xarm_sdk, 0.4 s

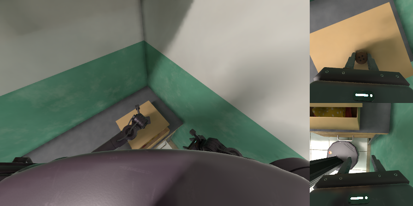R 251 -217 147, 24 24 -94, 70 -71 0, 61. L 396 90 160, 36 7 -93, 19 -98 0, 35. Base. Head 0 58. Camera 121 0 856, 53 0 -85, 0 -100 0
right.set_servo_cartesian([250.6, -216.7, 146.6, 179.9, -19.8, 44.4])
right.set_gripper_position(469)
left.set_servo_cartesian([396.3, 90.3, 160.2, 180.0, -21.3, 10.9])
left.set_gripper_position(268)
base.move(0.0, 0.0, 0.0)
head.move(0.0, 58.0)

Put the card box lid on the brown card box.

right.set_servo_cartesian([250.6, -216.9, 146.7, 179.9, -19.9, 44.4])
left.set_servo_cartesian([374.5, 81.6, 157.2, 180.0, -21.2, 10.8])
left.set_gripper_position(215)
